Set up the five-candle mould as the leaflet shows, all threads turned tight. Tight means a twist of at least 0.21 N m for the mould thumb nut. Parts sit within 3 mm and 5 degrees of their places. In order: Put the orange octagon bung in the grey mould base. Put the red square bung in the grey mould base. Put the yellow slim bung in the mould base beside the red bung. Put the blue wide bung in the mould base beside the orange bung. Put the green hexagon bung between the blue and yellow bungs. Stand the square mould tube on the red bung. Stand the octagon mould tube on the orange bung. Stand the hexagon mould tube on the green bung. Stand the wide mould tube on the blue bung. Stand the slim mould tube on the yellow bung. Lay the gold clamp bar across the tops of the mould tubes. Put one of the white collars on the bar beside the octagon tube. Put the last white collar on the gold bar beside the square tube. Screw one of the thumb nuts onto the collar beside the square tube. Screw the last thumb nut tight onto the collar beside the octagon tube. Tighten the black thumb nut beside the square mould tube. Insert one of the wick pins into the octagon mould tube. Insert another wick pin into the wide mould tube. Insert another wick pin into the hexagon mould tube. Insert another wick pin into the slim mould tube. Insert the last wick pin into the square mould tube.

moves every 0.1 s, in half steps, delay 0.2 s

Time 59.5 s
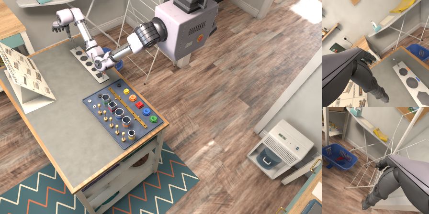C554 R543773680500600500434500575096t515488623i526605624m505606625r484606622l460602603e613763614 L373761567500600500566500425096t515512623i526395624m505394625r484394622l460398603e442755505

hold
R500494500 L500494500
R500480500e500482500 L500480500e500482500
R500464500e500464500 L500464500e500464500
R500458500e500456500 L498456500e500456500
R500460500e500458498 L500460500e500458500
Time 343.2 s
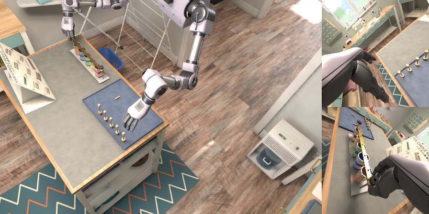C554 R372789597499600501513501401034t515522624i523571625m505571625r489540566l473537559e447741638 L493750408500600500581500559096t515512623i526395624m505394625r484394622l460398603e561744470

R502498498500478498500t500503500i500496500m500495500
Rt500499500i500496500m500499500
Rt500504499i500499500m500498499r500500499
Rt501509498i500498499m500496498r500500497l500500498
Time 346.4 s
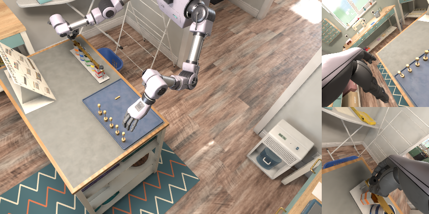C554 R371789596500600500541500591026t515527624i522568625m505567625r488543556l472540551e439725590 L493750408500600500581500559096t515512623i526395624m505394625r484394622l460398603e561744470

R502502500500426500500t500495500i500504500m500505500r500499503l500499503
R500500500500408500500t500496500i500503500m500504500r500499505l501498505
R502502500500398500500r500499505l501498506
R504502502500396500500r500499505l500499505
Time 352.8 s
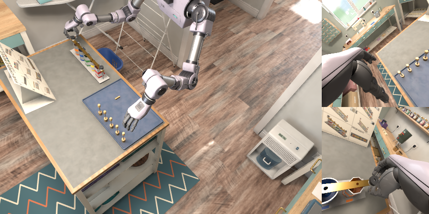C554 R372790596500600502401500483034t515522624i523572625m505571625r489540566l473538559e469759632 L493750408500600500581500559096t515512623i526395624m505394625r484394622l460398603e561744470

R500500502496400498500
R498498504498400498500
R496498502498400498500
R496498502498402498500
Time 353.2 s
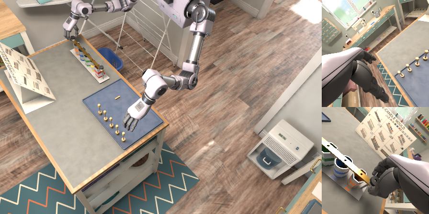C554 R373790596500600502442501419034t515522624i523572625m505571625r489540566l473538559e461750647 L493750408500600500581500559096t515512623i526395624m505394625r484394622l460398603e561744470

R498498502498402498500t500501500i500499500m500499500
R498498500498414498500t500505500i500496500m500496500
R500498498498436498500i500496500
R502498498500462498500t500504500i500496500m500496500
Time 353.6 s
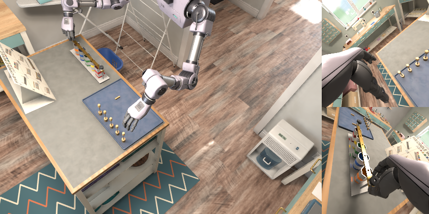C554 R372790597499600501511501401033t515523624i523571625m505571625r489540566l473538559e447741638 L493750408500600500581500559096t515512623i526395624m505394625r484394622l460398603e561744470

Rt499499500i500496500m500496500
Rt500502500i500499500m500500501
Rt500508498i500498499m500499499r500500499l500500499
R500500500500504498500t501514497i500496499m500496498r500500497l500500497
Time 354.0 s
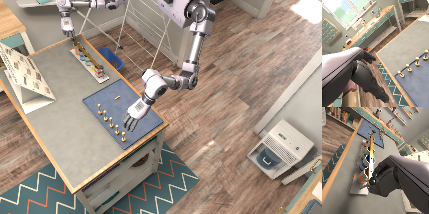C554 R372790597500600500534500406026t515525625i522566625m505566625r489540566l473538559e440735629 L493750408500600500581500559096t515512623i526395624m505394625r484394622l460398603e561744470

R500500500500526500500t501514496i500495498m500494497
R500500500500550500500t501514496i500494498m500494498r500500497l500500498
R500500500500574500500m500494498r500500497l500500498
R500500498500592500500l500500498
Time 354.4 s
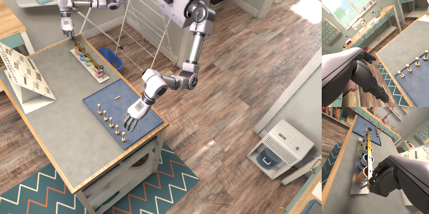C554 R372790597500600500521501402023t515528624i522566625m505566625r489540563l473538557e442737631 L493750408500600500581500559096t515512623i526395624m505394625r484394622l460398603e561744470

R502500498500598500500i499493499r500500497l500500498
R500500498500598500500m500493498l500501498
R500500498500600502500t502513497r500501497l500501498
R500500498500600502500
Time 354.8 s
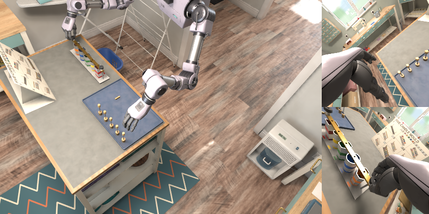C554 R372790596501600501455501411023t515528624i522566625m505567625r489540559l473538554e455746646 L493750408500600500581500559096t515512623i526395624m505394625r484394622l460398603e561744470

R500500500500598500500l500501498
R498500500500598500500r500501499
R498500500502600500500
R500500500502600500500
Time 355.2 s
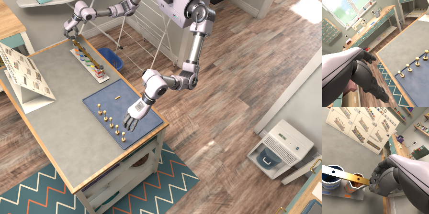C554 R372790596501600500406501465023t515529624i522566625m505567625r488541557l472539552e466755642 L493750408500600500581500559096t515512623i526395624m505394625r484394622l460398603e561744470

R500500500502602500500
R500502500502602498500
R500502500502598498500
R500500500504600498500
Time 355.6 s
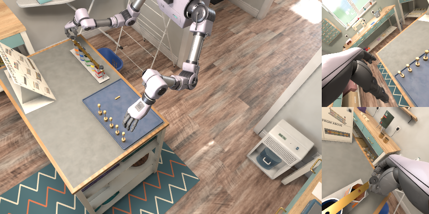C554 R372790596500600499408500539023t515529624i522566625m505567625r488542556l472539551e468760622 L493750408500600500581500559096t515512623i526395624m505394625r484394622l460398603e561744470

R500500500502602498500t502510497i500494498r500501499l500501500
R500500502502598498500t502512497
R502500502502600498500t503513496i499494498
R502500500500598498500t502510497i500495499m500495498
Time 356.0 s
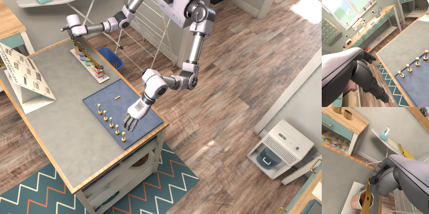C554 R371790596500600500459500591023t515528624i522566625m505567625r488543556l472540551e460753604 L493750408500600500581500559096t515512623i526395624m505394625r484394622l460398603e561744470

R502500500500584498500t501503500i500498500m500498500
R500500500500564500500t500499500i500501500m500501500
R502500500500532500500t501499500
R502500500500504498500t501499500i500501500m500501500
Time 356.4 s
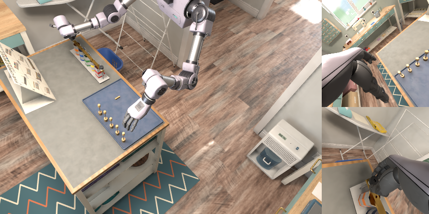C554 R371790596500600500524500597024t514528624i522567625m505567625r488543555l472540551e445735593 L493750408500600500581500559096t515512623i526395624m505394625r484394622l460398603e561744470

R502502500500476498500t501499500m500501500
R500500500500452500500t500497500i500503500m500503500
R502502500500430500500t500496500i500504500m500504500
R500502498498410500500i500503500m500502500r500499501l500499501
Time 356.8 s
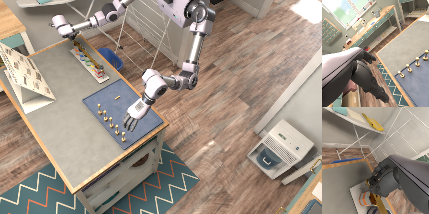C554 R372790596501600500520500598027t515526624i522568625m505569625r488543555l472540551e443732592 L493750408500600500581500559096t515512623i526395624m505394625r484394622l460398603e561744470

R502500500498402500500i500501500m500501500r500499505l500499504
R502500502500402502500r500498508l500499504
R502500502500402502500r500498507l500499505
R502500500500402500500r500499505l500499504
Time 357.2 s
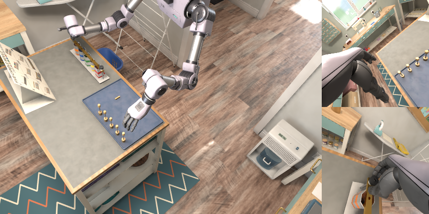C554 R372790596501600500454501589034t515522624i523572625m505571625r488542559l473539554e457750601 L493750408500600500581500559096t515512623i526395624m505394625r484394622l460398603e561744470

R500500502498402500500l500499503
R500500500498402500500r500500502l500499502
R500500500498402500500
R500500500498400500500
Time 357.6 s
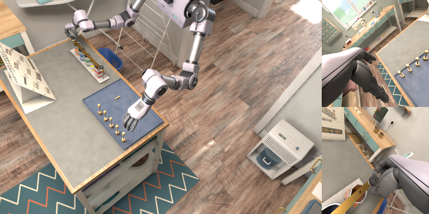C554 R372790596501600501406501534034t515522624i523572625m505571625r489540565l473538558e467759618 L493750408500600500581500559096t515512623i526395624m505394625r484394622l460398603e561744470

R500498502498402500500
R498498502496404498500
R498500502496400498500
R498500504498402498500
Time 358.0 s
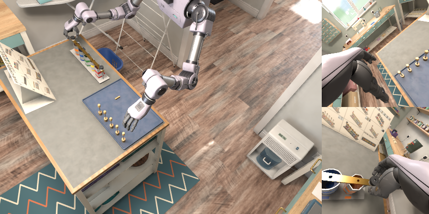C554 R373790596500600502408501460034t515522624i523572625m505571625r489540566l473537559e467757638 L493750408500600500581500559096t515512623i526395624m505394625r484394622l460398603e561744470

R498500504498402498500
R496498502496404498500
R496498502498402498500
R498496500498404498500t500502500i500498500m500498500
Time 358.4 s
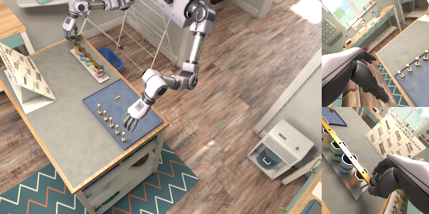C554 R372790597500600502460501409034t515522624i523572625m505571625r489540566l473537559e457747647 L493750408500600500581500559096t515512623i526395624m505394625r484394622l460398603e561744470

R500496498498418498500t500505500i500495500m500495500
R500498500500436498500m500495500
R500498500500464496500t500504500i500495500m500495500
Rt500504500i500496500m500496500
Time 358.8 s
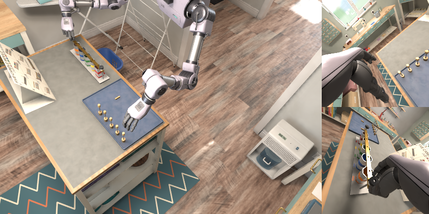C554 R372790597499600500525500403028t515525624i522568625m505568625r489540566l473537559e443738634 L493750408500600500581500559096t515512623i526395624m505394625r484394622l460398603e561744470

Ri500499499m500499499
Rt501509498i500497499m500497498r500500498l500500498
R500500500500504500500t501514496i500494498m500494497r500500497
R500500500500524500500r500500497l500500497
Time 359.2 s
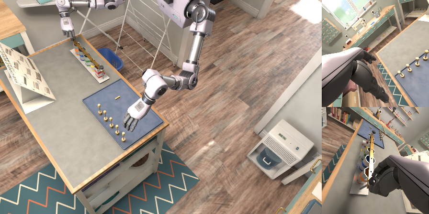C554 R372790597500600500534500406024t515527625i522566625m505566625r489540566l473537559e439734628 L493750408500600500581500559096t515512623i526395624m505394625r484394622l460398603e561744470

R502500498500544500500t501514496i499493499m500492498r500500497
R502500498500554500500t502514496r500500497l500500498
R500498498500552500500t504514496r500500497l500500498
R500500500500534500500r500500497l500500498
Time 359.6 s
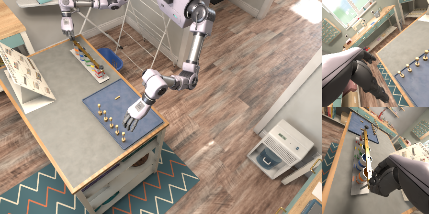C554 R372790597501600500513500401023t512528624i522565625m505566625r489540562l473537556e443738633 L493750408500600500581500559096t515512623i526395624m505394625r484394622l460398603e561744470

hold
Rt506515496r500501497l500501498
hold
hold
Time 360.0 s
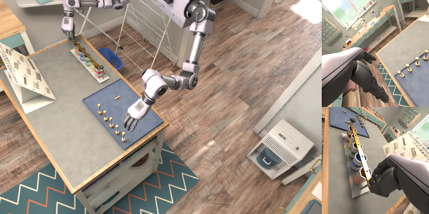C554 R372790596501600500493500400023t512527624i522565625m505566625r489540558l473537554e449742641 L493750408500600500581500559096t515512623i526395624m505394625r484394622l460398603e561744470

Rr500501499l500501499
R500500500500508500500t506523493i499490497m500489496
R500500500500524502500t507532488i499485495m500484493r500501500l500501499
R500500500500534502500t507532487r500501500l500501499
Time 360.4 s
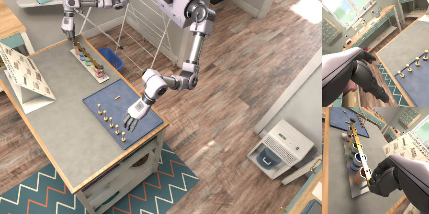C554 R372790596501600500493500400022t513528624i522565625m505565625r488542556l473539552e448742641 L493750408500600500581500559096t515512623i526395624m505394625r484394622l460398603e561744470

R498500500500536500500t507533487i499484495m500483493
R498500500500534500500
R498498500500536500500t507532487i499484494
R498498500500528500500t507531488i499485495m500485493
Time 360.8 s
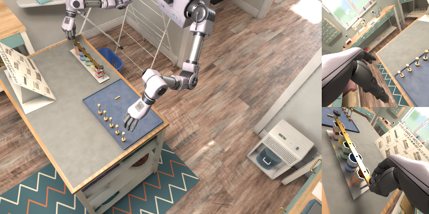C554 R372790596500600500469500405021t514528624i522564625m505565625r488543556l472540551e453744645 L493750408500600500581500559096t515512623i526395624m505394625r484394622l460398603e561744470

Rt507529489i499486495m500486494
Rt507528490i499487496
Rt507527490i499488496
Rt507526491m500487495
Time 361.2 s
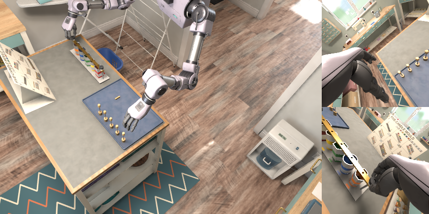C554 R372790596500600500455500411021t514528624i522564625m505565625r488543556l472540551e456746647 L493750408500600500581500559096t515512623i526395624m505394625r484394622l460398603e561744470

R498500502500510500500
R498500502500524500500
R500500502502532500500t506525491
R500500502502536500500
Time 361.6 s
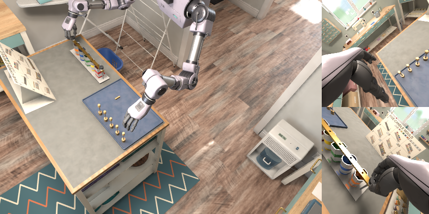C554 R372790596500600500451500413022t515528624i522565625m505565625r488543556l472540551e457747648 L493750408500600500581500559096t515512623i526395624m505394625r484394622l460398603e561744470

R498500502500536500500t506526491i499487496
R500500502500538502500t506528490i499486496m500486494
R500500502500530502500
hold
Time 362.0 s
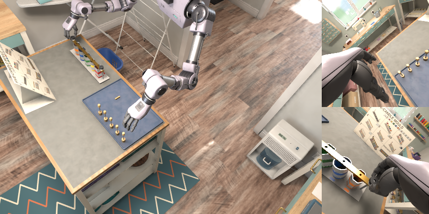C554 R372790596500600500430500429022t514528624i522565625m505565626r488543556l472540551e461750648 L493750408500600500581500559096t515512623i526395624m505394625r484394622l460398603e561744470

R498500502502504500500
Rt508527490
hold
R500500502500510500500t508526491i499487496
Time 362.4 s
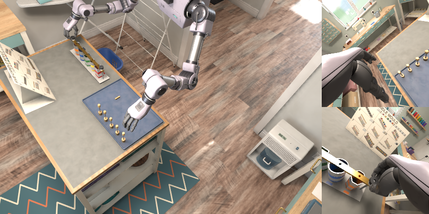C554 R372790596500600500424500435022t513528624i522565626m505565626r488543556l472540551e463752647 L493750408500600500581500559096t515512623i526395624m505394625r484394622l460398603e561744470

R500500502500524500500
R500500502500532498500
R500500504502536498500
R498500506502536500500t504525491
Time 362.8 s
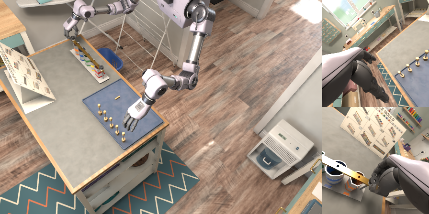C554 R372790596500600499417500444021t516529624i522565626m505565626r488543556l472540551e464753646 L493750408500600500581500559096t515512623i526395624m505394625r484394622l460398603e561744470

R498500506502536500500
R500500506502530500500
hold
hold
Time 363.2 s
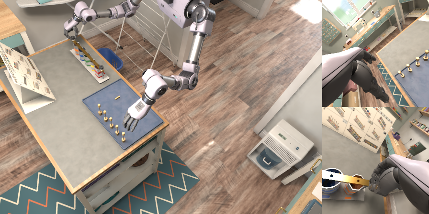C554 R372790596500600499405500469021t516529624i522564625m505566626r488543556l472540551e467757639 L493749407500600500581500559096t515512623i526395624m505394625r484394622l460398603e561744470

hold
R498500508502498500500t503519494i499491497m500488495
R498500508502492500500t501506498i500497499m500496498
R500500508502490500500t500499500i500501500m500501500
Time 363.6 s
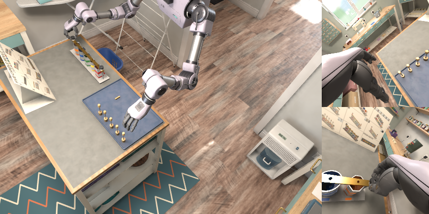C554 R372790596500600499405500470021t516529624i522564625m505566626r488543556l472540551e467757639 L493749407500600500581500559096t515512623i526395624m505394625r484394622l460398603e561744470

R500500506502490500500
R500500504502490500500
R500500502500486498500t499499500i500499500m500501500
R500502502500472498500t499497500i500502500m500503500
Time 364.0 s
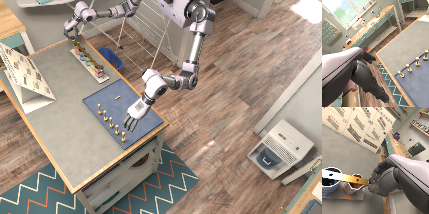C554 R372789596500600500407500463025t516527624i522567626m505568626r488543556l472540551e467756641 L493750408500600500581500559096t515512623i526395624m505394625r484394622l460398603e561744470

R500500502500452500500t499493500i501506500m500506500r500499503l500499502
R502502502500432500500i501506499m500504500r500498506l501498505
R500500500500416500500t500497500i500503499m500501499r500497507l501498506
R500498500500410498500r500499505l500499505
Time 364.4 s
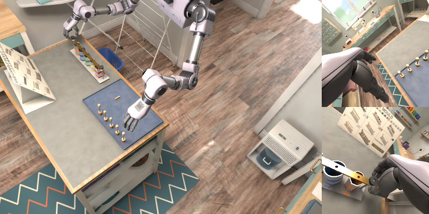C554 R372790597500600500420500440034t515522625i523571626m505572626r488542558l472539552e464753645 L493750408500600500581500559096t515512623i526395624m505394625r484394622l460398603e561744470

R500496498498412498500t500503500i500499500m500497500r500500504l500500504
R500498498498426500500t500507500i500495500m500494500r500500503
R500498498498442500500t500510500i499492500
R500498498498466498500t500505500i499491500m500495500
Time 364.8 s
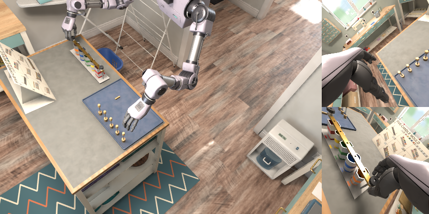C554 R372790597500600501472501404034t515522624i523572625m505571625r489540565l473538559e454745646 L493750408500600500581500559096t515512623i526395624m505394625r484394622l460398603e561744470

Rt500499500i500496500m500499500
Rt500507498i500499499m500497499
Rt501521494i500494498m500492497r500500497l500500498
R500500500500502500500t503531488i499487496m500487494
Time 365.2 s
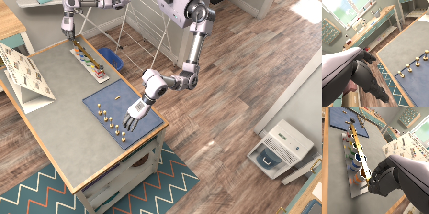C554 R372789596500600500493500400025t515526625i522566626m505567626r489540566l473538559e449742641 L493750408500600500581500559096t515512623i526395624m505394625r484394622l460398603e561744470

R500500500500516500500t503532487i499485495m500485493r500500497l500500497
R500500498500528500500i499485495m500484493r500500497
R498500498500534502500r500500497l500500498
R498498500500536502500r500500497l500500498
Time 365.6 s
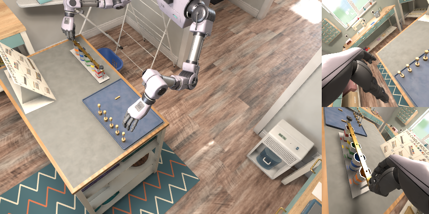C554 R372790597501600500485500401021t515529624i522565625m505566625r489540563l473538557e450742642 L493750408500600500581500559096t515512623i526395624m505394625r484394622l460398603e561744470

R498498500500536500500t506532487r500501497l500500498
R496500500500534500500
R496500500500522502500r500501498l500501498
hold
